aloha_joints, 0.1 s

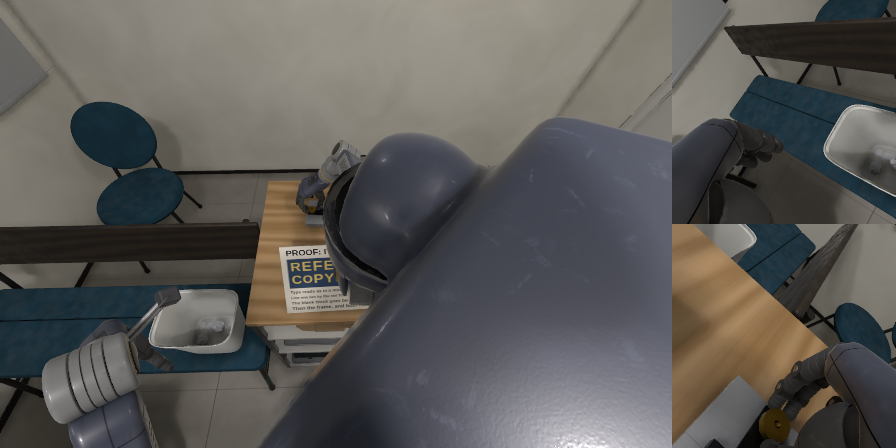R joints 65 46 -21 29 53 -76 -100, 420 -556 40, 0 0 -100, 82 58 0, 22, tips 15 28 125, 24 65 126, 7 65 126, -10 40 66, -22 39 60. L joints -34 17 -6 109 -21 -95 33, 429 3 229, 0 0 -100, -100 0 0, 96, tips 15 12 123, 21 -106 124, 4 -106 125, -13 -107 122, -28 -104 102. Torso joints 720. Base. Head -62 54. Camera 68 -68 771, 27 -52 -81, -88 -47 0
[-0.589, 0.296, -0.110, 1.894, -0.369, -1.663, 0.568, 1.00, 0.015, 0.012, 0.123, 0.021, -0.106, 0.124, 0.004, -0.106, 0.125, -0.013, -0.107, 0.122, -0.028, -0.104, 0.102, 1.131, 0.798, -0.359, 0.502, 0.932, -1.332, -1.750, 0.23, 0.015, 0.028, 0.125, 0.024, 0.065, 0.126, 0.007, 0.065, 0.126, -0.010, 0.040, 0.066, -0.022, 0.039, 0.060, 0.720, 0.000, 0.000, 0.000, -1.083, 0.943]

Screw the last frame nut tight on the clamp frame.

[-0.589, 0.296, -0.110, 1.894, -0.370, -1.663, 0.569, 1.00, 0.015, 0.012, 0.123, 0.021, -0.106, 0.124, 0.004, -0.106, 0.125, -0.013, -0.107, 0.122, -0.028, -0.104, 0.102, 1.131, 0.803, -0.359, 0.496, 0.930, -1.333, -1.749, 0.07, 0.015, 0.030, 0.124, 0.024, 0.063, 0.125, 0.006, 0.064, 0.125, -0.010, 0.040, 0.066, -0.022, 0.039, 0.059, 0.720, 0.000, 0.000, 0.000, -1.081, 0.942]
